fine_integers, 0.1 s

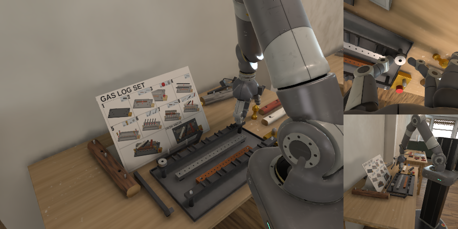R 47 -464 89, 0 -1 -100, -58 -81 1, 37, tips 0 -32 176, 30 125 157, 0 29 178, -30 125 157. Base. Camera 347 351 644, -1 -84 -54, -100 5 -6
4745,-46363,8914,29844,-9562,38,3715,0,-3153,17597,3034,12500,15674,0,2891,17803,-3034,12469,15697,0,0,0

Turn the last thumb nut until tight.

4749,-46374,9001,31261,-2332,66,3692,0,-3075,17584,3034,12490,15684,0,2901,17797,-3034,12458,15708,-10,-2,1
